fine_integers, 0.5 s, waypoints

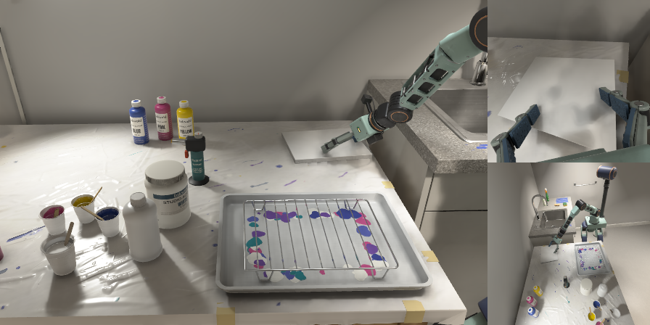R 407 -610 27, 39 -60 -70, -84 -54 -1, 131. Camera 739 607 652, -1 -87 -49, -100 2 -1
40680,-60952,2699,22810,-12500,9606,13058

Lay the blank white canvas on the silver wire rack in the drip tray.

46574,-56765,1544,21376,-14722,8924,12873
